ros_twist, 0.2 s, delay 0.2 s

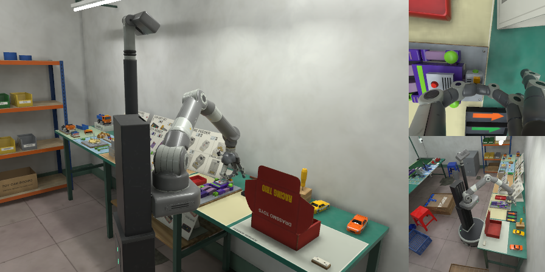R 562 416 858, 3 2 -100, 94 33 3, 0, tips 0 -11 155, 30 101 174, 0 5 157, -30 101 174. Base. Camera -300 -1116 1558, 40 89 -24, 91 -40 3

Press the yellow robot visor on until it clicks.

twist: {linear: {x: -0.011, y: -0.007, z: 0.088}, angular: {x: 0.00, y: 0.00, z: 0.00}}
gripper: {position: 0.083}
thumb: {thumb_x: 0.000, thumb_y: -0.121, thumb_z: 0.027}
index: {index_x: 0.000, index_y: 0.036, index_z: -0.030}
middle: {middle_x: 0.000, middle_y: 0.165, middle_z: 0.034}
ring: {ring_x: 0.000, ring_y: 0.048, ring_z: -0.040}
cmd_vel: {linear: {x: 0.000, y: 0.000}, angular: {z: 0.00}}
